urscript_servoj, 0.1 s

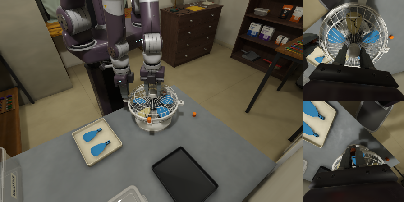R joints -9 25 31 128 0 -4 -28, 288 -153 151, -1 0 -100, -61 79 0, 17. L joints -39 40 21 88 0 32 -14, 391 -76 176, -1 1 -100, 79 61 0, 41. Torso joints 821. Base. Camera 783 -473 632, -52 52 -68, 71 70 -2
servoj([-0.1567, 0.4397, 0.5429, 2.2355, -0.0004, -0.0684, -0.4958]) # right
rq_move(209) # right
servoj([-0.6733, 0.6997, 0.3584, 1.5393, -0.0016, 0.5567, -0.2430]) # left
rq_move(144) # left
set_torso([0.821])
set_base([0.000, 0.000, 0.0000])

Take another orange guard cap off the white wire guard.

servoj([-0.1523, 0.4187, 0.5294, 2.2469, -0.0124, -0.0431, -0.4883]) # right
rq_move(255) # right
servoj([-0.6729, 0.7175, 0.3650, 1.5319, -0.0008, 0.5407, -0.2441]) # left
rq_move(171) # left
set_torso([0.820])
